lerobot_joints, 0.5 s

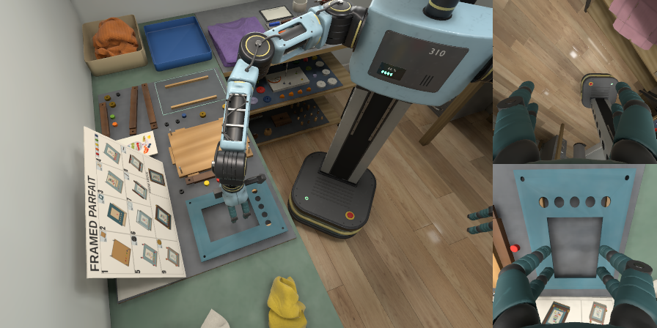R joints 91 39 -109 60 100 -74 -26, 589 -316 884, 0 0 -100, 71 71 0, 67, tips 19 -42 131, 19 42 131, -19 42 131, -19 -42 131. L joints 93 69 -84 109 -86 98 -50, 447 310 1020, 0 0 -100, 0 -100 0, 112, tips 19 66 131, 19 -66 131, -19 -66 131, -19 66 131. Torso joints 703. Base. Camera 880 -138 1636, -49 -23 -84, -42 91 -1
{"right_j1.pos": 90.6, "right_j2.pos": 38.8, "right_j3.pos": -109.2, "right_j4.pos": 59.6, "right_j5.pos": 100.1, "right_j6.pos": -74.2, "right_j7.pos": -25.7, "right_grip.pos": 60, "right_thumb_x.pos": 18.6, "right_thumb_y.pos": -41.7, "right_thumb_z.pos": 131.0, "right_index_x.pos": 18.6, "right_index_y.pos": 41.9, "right_index_z.pos": 131.3, "right_middle_x.pos": -18.6, "right_middle_y.pos": 41.9, "right_middle_z.pos": 131.3, "right_ring_x.pos": -18.6, "right_ring_y.pos": -41.8, "right_ring_z.pos": 131.3, "left_j1.pos": 92.8, "left_j2.pos": 69.0, "left_j3.pos": -84.2, "left_j4.pos": 108.6, "left_j5.pos": -86.4, "left_j6.pos": 97.6, "left_j7.pos": -50.1, "left_grip.pos": 100, "left_thumb_x.pos": 18.6, "left_thumb_y.pos": 66.1, "left_thumb_z.pos": 131.0, "left_index_x.pos": 18.6, "left_index_y.pos": -66.1, "left_index_z.pos": 131.0, "left_middle_x.pos": -18.6, "left_middle_y.pos": -66.1, "left_middle_z.pos": 131.0, "left_ring_x.pos": -18.6, "left_ring_y.pos": 66.1, "left_ring_z.pos": 131.0, "t1.pos": 702.6, "forward.pos": 0.0, "left.pos": 0.0, "turn_left.pos": 0.0}

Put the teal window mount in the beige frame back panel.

{"right_j1.pos": 85.1, "right_j2.pos": 36.6, "right_j3.pos": -108.5, "right_j4.pos": 55.6, "right_j5.pos": 98.9, "right_j6.pos": -69.9, "right_j7.pos": -26.9, "right_grip.pos": 60, "right_thumb_x.pos": 18.6, "right_thumb_y.pos": -42.4, "right_thumb_z.pos": 130.9, "right_index_x.pos": 18.6, "right_index_y.pos": 42.2, "right_index_z.pos": 131.3, "right_middle_x.pos": -18.6, "right_middle_y.pos": 42.2, "right_middle_z.pos": 131.3, "right_ring_x.pos": -18.6, "right_ring_y.pos": -42.2, "right_ring_z.pos": 131.3, "left_j1.pos": 92.8, "left_j2.pos": 69.0, "left_j3.pos": -84.2, "left_j4.pos": 108.6, "left_j5.pos": -86.4, "left_j6.pos": 97.6, "left_j7.pos": -50.1, "left_grip.pos": 100, "left_thumb_x.pos": 18.6, "left_thumb_y.pos": 66.1, "left_thumb_z.pos": 131.0, "left_index_x.pos": 18.6, "left_index_y.pos": -66.1, "left_index_z.pos": 131.0, "left_middle_x.pos": -18.6, "left_middle_y.pos": -66.1, "left_middle_z.pos": 131.0, "left_ring_x.pos": -18.6, "left_ring_y.pos": 66.1, "left_ring_z.pos": 131.0, "t1.pos": 702.6, "forward.pos": 0.0, "left.pos": -0.2, "turn_left.pos": 0.0}
